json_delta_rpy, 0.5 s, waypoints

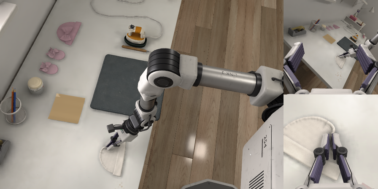R 589 -123 21, 51 37 -78, 59 -81 -1, 5. L 613 358 360, 53 -85 -7, -75 -50 43, 96. Camera 441 356 1229, 5 -53 -85, -97 -22 7

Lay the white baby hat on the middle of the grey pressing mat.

{"right": {"position": {"x": 1.1, "y": -0.2, "z": 24.5}, "rotation": {"roll": -0.5, "pitch": 0.4, "yaw": 0.0}, "grip": 0.00}, "left": {"position": {"x": 1.5, "y": -0.6, "z": -0.5}, "rotation": {"roll": 0.1, "pitch": 0.0, "yaw": 0.0}}}
